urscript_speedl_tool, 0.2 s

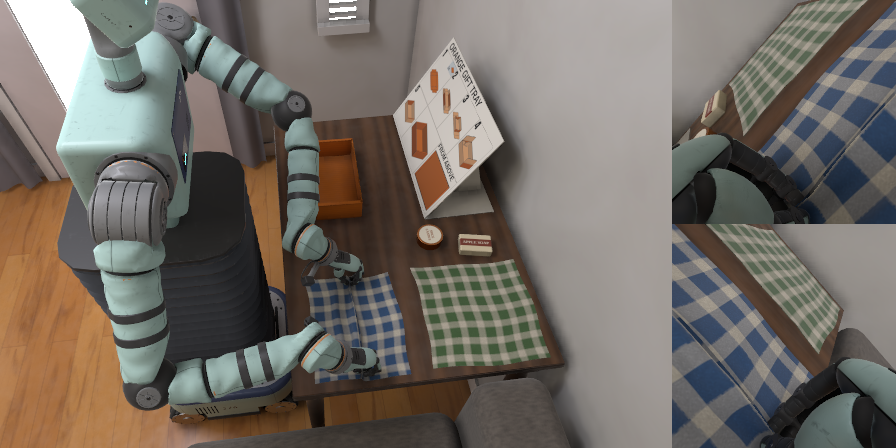R 46 1051 408, 1 100 0, 99 -1 12, 0, tips 13 34 103, 16 47 105, 3 47 104. L 21 1051 630, 1 100 0, -99 1 -12, 0, tips 15 -35 103, 19 -48 105, 4 -47 105. Base. Camera 1063, -1 79 61, 100 1 0

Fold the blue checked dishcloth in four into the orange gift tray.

speedl(in_tool([0.000, 0.001, -0.013, 0.00, 0.00, 0.00]), a=5) # right
rq_move(255) # right
set_thumb([0.000, 0.000, 0.000]) # right
set_index([0.000, 0.000, 0.000]) # right
set_middle([0.000, 0.000, 0.000]) # right
speedl(in_tool([0.004, 0.000, -0.012, 0.00, 0.00, 0.00]), a=5) # left
rq_move(255) # left
set_thumb([0.000, 0.000, 0.000]) # left
set_index([0.000, 0.000, 0.000]) # left
set_middle([0.000, 0.000, 0.000]) # left
set_base([0.000, 0.000, 0.00])
